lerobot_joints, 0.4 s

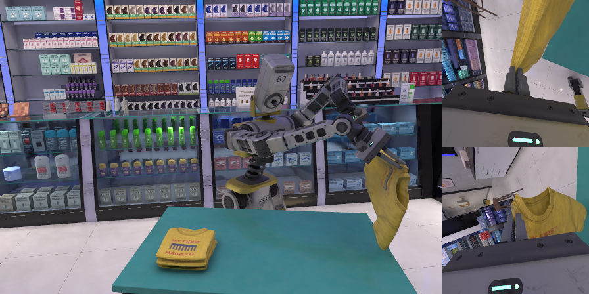R joints 96 22 -69 45 -97 54 -105, 744 -159 362, 74 37 -56, -43 -39 -82, 4. L joints 141 16 -120 93 -76 88 -166, 490 129 364, 43 38 -82, -61 -54 -57, 3. Torso joints 406. Base. Camera 1155 -1220 679, -75 62 -24, 64 76 -3
{"right_j1.pos": 95.9, "right_j2.pos": 22.3, "right_j3.pos": -69.3, "right_j4.pos": 44.9, "right_j5.pos": -97.2, "right_j6.pos": 54.5, "right_j7.pos": -105.0, "right_grip.pos": 4, "left_j1.pos": 140.9, "left_j2.pos": 15.9, "left_j3.pos": -120.2, "left_j4.pos": 92.7, "left_j5.pos": -75.9, "left_j6.pos": 88.0, "left_j7.pos": -166.0, "left_grip.pos": 3, "t1.pos": 406.3, "forward.pos": 0.0, "left.pos": 0.0, "turn_left.pos": 0.0}

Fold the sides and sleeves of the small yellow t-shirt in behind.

{"right_j1.pos": 96.0, "right_j2.pos": 23.3, "right_j3.pos": -69.5, "right_j4.pos": 47.1, "right_j5.pos": -97.6, "right_j6.pos": 54.5, "right_j7.pos": -103.6, "right_grip.pos": 1, "left_j1.pos": 141.5, "left_j2.pos": 16.2, "left_j3.pos": -120.1, "left_j4.pos": 93.6, "left_j5.pos": -75.8, "left_j6.pos": 88.2, "left_j7.pos": -165.5, "left_grip.pos": 1, "t1.pos": 406.3, "forward.pos": -18.1, "left.pos": 0.0, "turn_left.pos": 0.0}
